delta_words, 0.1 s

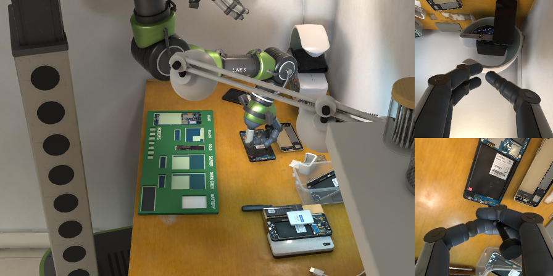R 153 1002 1356, 14 99 9, 79 -17 59, 0, tips 0 4 125, 12 -1 128, -12 4 128. L 99 752 1655, 77 64 -8, 8 4 100, 4, tips 0 11 146, 12 -10 147, -12 -10 147. Base. Camera 1054, 0 58 81, 100 0 0

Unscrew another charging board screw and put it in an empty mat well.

R left 3 down 1 away 7 cw 38t500514487i500486490m500489493 L open 1t500501500i500500500m500500500 B500500500
